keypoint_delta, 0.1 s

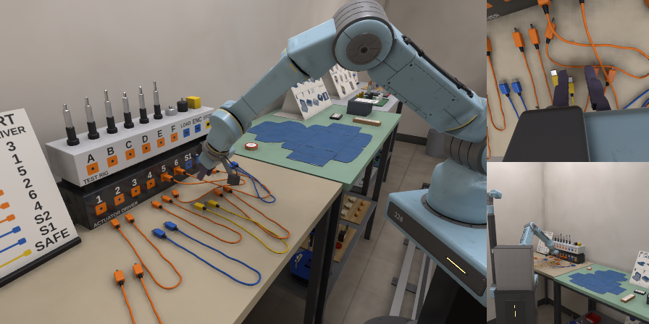R -109 384 762, -42 87 27, 55 0 83, 24. Base. Camera 1325, 0 41 91, 100 -1 0

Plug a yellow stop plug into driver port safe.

R532505464499500500499500500 B500500500
